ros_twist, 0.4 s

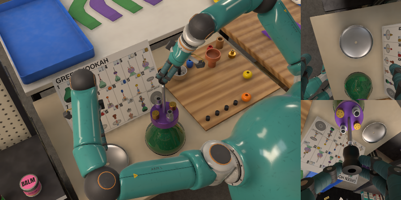R 412 144 398, 40 27 -88, -54 84 1, 24, tips 0 -20 146, 12 21 147, -12 20 146. L 453 404 273, 1 0 -100, 93 -36 0, 126, tips 0 75 145, 12 -74 147, -12 -74 147. Base. Camera -228 661 1231, 53 -37 -76, -63 -78 -5

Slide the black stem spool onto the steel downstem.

right_twist: {linear: {x: 0.003, y: -0.001, z: -0.017}, angular: {x: -0.01, y: 0.03, z: 0.00}}
right_gripper: {position: 0.009}
right_thumb: {thumb_x: 0.000, thumb_y: 0.000, thumb_z: 0.000}
right_index: {index_x: 0.000, index_y: 0.000, index_z: 0.000}
right_middle: {middle_x: 0.000, middle_y: 0.000, middle_z: 0.000}
left_twist: {linear: {x: 0.000, y: 0.000, z: 0.000}, angular: {x: 0.00, y: 0.00, z: 0.00}}
left_gripper: {position: 0.126}
left_thumb: {thumb_x: 0.000, thumb_y: 0.000, thumb_z: 0.000}
left_index: {index_x: 0.000, index_y: 0.000, index_z: 0.000}
left_middle: {middle_x: 0.000, middle_y: 0.000, middle_z: 0.000}
cmd_vel: {linear: {x: 0.000, y: 0.000}, angular: {z: 0.000}}
